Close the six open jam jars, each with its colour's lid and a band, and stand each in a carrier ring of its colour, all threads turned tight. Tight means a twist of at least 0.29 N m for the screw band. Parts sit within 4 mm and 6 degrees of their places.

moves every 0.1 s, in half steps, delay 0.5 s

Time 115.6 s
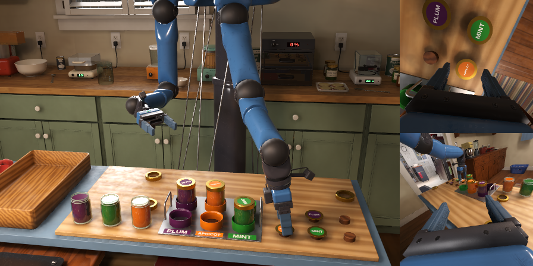C521 R466638619558517420419500441086e461633741 L559674510517599500498500400074e540596587

hold
L500498500500500500460
L500500500500500500460
L500500500500500500460
hold
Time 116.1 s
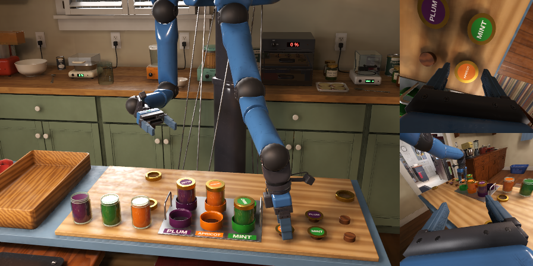C521 R466638619558517420419500441086e461633741 L559677510517599500498500400074e540594586

L500498502500500500460
L500500502500500500490
L500496500500498500490
L500470500498484501490
L498440501495468503500
L493418504497454505500
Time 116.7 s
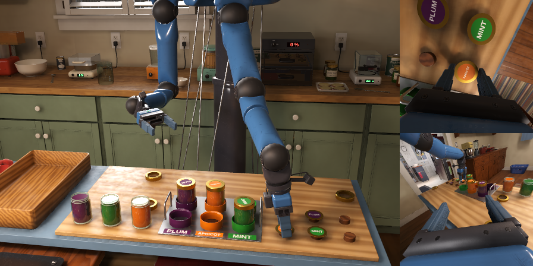C521 R466638619558517420419500441086e461633741 L559677510517599500498500400052e540594585

L482404506496444507500
L454412509496440507500
L427432512498440508500
L406460513498438508500
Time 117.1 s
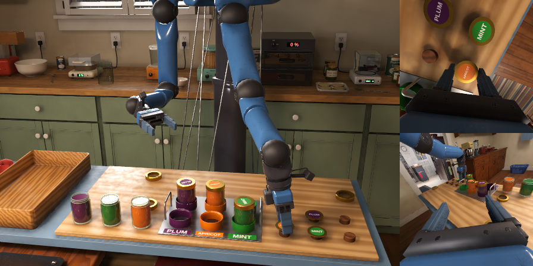C521 R466638619558517420419500441086e461633741 L559672510516599500506499400052e540596587

L395482515499438506500
L392496518500440506500
L392500518500440506500
L393500516500440506500
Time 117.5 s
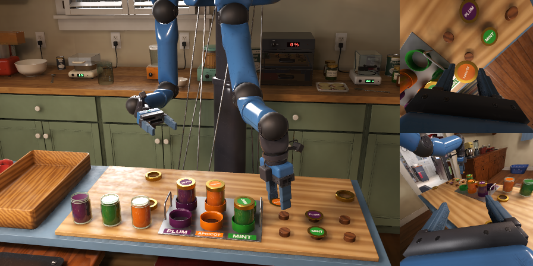C521 R466638619558517420419500441086e461633741 L552654511511599501547496412052e539599590

L391498516500440506500
L393500516503440505500
L393500516503440505500
L393500516503440505500
